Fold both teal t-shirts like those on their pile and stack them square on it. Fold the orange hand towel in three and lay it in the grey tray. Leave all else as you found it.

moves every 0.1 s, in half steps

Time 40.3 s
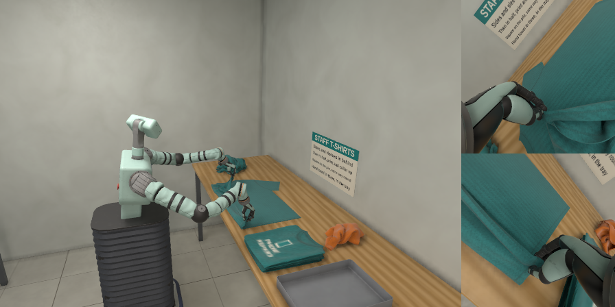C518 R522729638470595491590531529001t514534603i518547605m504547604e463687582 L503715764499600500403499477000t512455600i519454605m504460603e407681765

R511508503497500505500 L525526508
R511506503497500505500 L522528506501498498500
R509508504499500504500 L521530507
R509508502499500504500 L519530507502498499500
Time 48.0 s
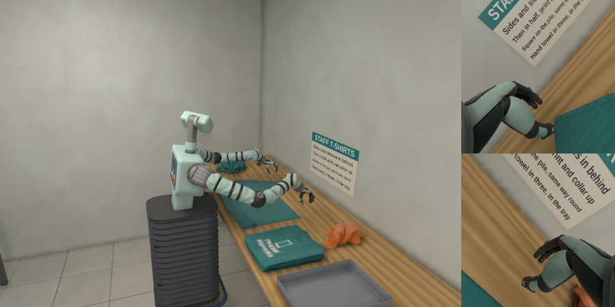C518 R615720671508600503595491530039t513514604i518565606m503565605e535685612 L577717790526596504405527485041t513487605i518434606m503434605e470688791

L407496465499526511500t500501500m500499500
L411498464499528511500i500499500
L414498466499528511500
L414496466499528511500
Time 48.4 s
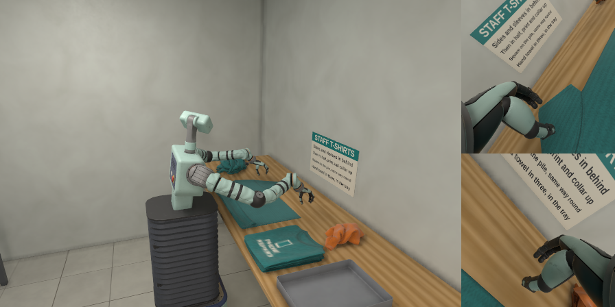C518 R615720671508600503595491530039t513514604i518565606m503565605e535685612 L558717782520598500402520505042t513488605i518433606m503433605e454687799

L411496464499532511500t500501500i500499500
L411496462501534510500
L413496462501534510500
L420498464501536510500
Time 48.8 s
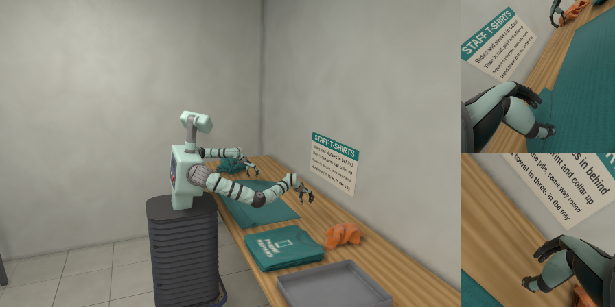C518 R615719671508600503595491530039t513514604i518565606m503565605e535685612 L538717774513599497405514529044t513489605i518433606m503433605e441681805

L424498465503536510500
L431500467502536508500
L438502470502536508500
L443502472502536508500
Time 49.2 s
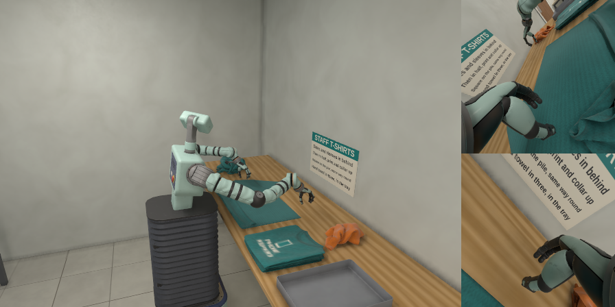C518 R615720671508600503595491530039t513514604i518565606m503565605e535685612 L523718767507600497416508553044t513489605i518432606m503433605e433676807

L447504473504536507500
L449506473504536505500
L449510473504538505500
L449512473504538505500
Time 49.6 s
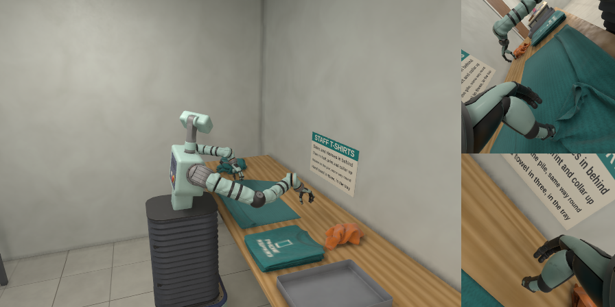C518 R615720671508600503595491530039t513514604i518565606m503565605e535685612 L512720762503600499433503574044t513489605i518432606m503433605e429674808

L446514471503536503500
L443520472502536501500
L440526471501536502500
L443544472501530502500
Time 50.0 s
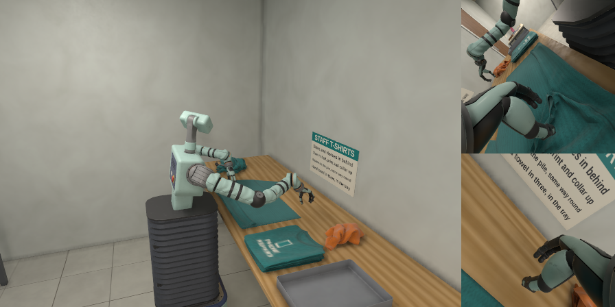C518 R615720671508600503595491530039t513514604i518565606m503565605e535685612 L500725756501600500456500590044t513489605i518432606m503433605e425675808

L452560478501524502500
L474552489501514502500
L495536495
L511518501
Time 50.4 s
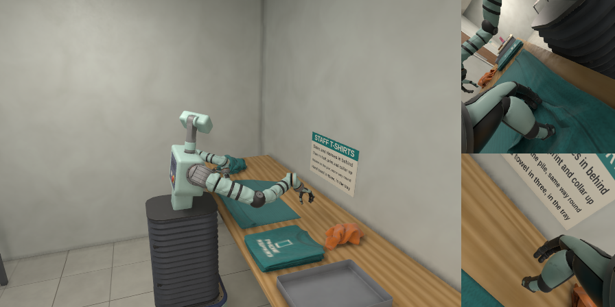C518 R615719671508600503595491530039t513514604i518565606m503565605e535685612 L494736753500600500466500594044t513489605i518432606m503433605e423682806

L522504504
L533498507
L544496509
L549496511
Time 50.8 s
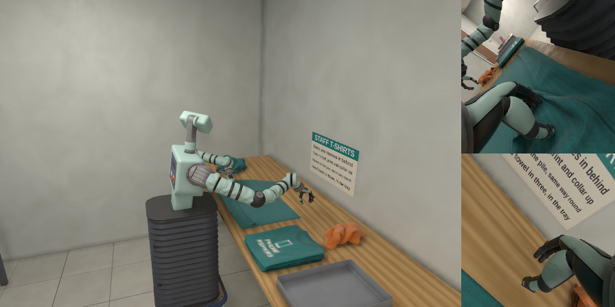C518 R615719671508600503595491530039t513514604i518565606m503565605e535685612 L501737755500600500467500594044t513489605i518432606m503433605e429684805

L549498511
L549498511
L547496512
L546496510
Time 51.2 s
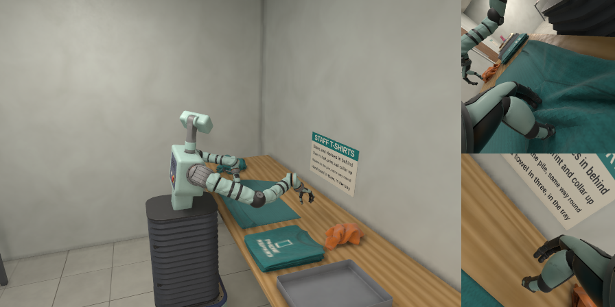C518 R615720671508600503595491530039t513514604i518565606m503565605e535685612 L512738758499600500467500594044t513489605i518432606m503433605e438687803

L548496509
L548496509501498498500
L548496509501496498500
L548496509500496500500
